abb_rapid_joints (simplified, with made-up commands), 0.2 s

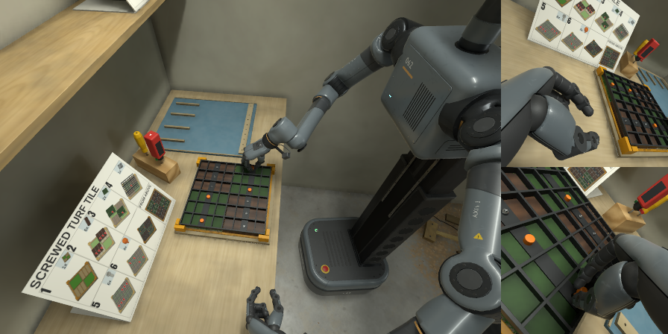R joints 20 32 -53 100 0 -66 57, 548 -96 925, 3 -9 -100, 100 10 3, 4, tips 17 36 124, 24 56 124, 6 57 124, -14 43 56. L joints 36 68 -83 48 10 67 134, 543 404 1009, -16 -90 -41, -98 10 18, 11, tips 17 -27 123, 25 -65 125, 6 -44 75, -13 -40 67. Torso joints 828. Base. Camera 587 563 1726, -3 -63 -77, -100 4 0
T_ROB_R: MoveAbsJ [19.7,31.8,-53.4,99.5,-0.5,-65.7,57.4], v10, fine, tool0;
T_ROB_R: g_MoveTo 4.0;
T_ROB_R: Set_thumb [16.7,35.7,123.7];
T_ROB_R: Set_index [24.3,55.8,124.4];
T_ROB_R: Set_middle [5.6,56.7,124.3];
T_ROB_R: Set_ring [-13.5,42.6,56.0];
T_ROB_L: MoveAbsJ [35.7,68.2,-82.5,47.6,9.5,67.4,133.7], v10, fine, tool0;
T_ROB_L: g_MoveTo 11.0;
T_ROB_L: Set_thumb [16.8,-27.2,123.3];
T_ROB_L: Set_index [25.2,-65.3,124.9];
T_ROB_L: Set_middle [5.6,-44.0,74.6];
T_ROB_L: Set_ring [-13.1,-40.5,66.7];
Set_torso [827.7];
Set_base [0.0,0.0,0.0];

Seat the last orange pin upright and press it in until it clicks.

T_ROB_R: MoveAbsJ [19.6,31.8,-53.4,99.4,-0.6,-65.5,57.5], v10, fine, tool0;
T_ROB_R: g_MoveTo 0.0;
T_ROB_R: Set_thumb [18.5,51.6,118.6];
T_ROB_R: Set_index [23.4,48.6,121.6];
T_ROB_R: Set_middle [5.6,48.9,120.6];
T_ROB_R: Set_ring [-13.4,42.7,55.9];
T_ROB_L: Set_thumb [16.2,-26.4,123.1];
T_ROB_L: Set_index [25.3,-65.8,124.8];
T_ROB_L: Set_middle [5.6,-44.0,73.9];
T_ROB_L: Set_ring [-13.1,-40.5,66.8];
Set_base [-0.1,0.0,0.0];
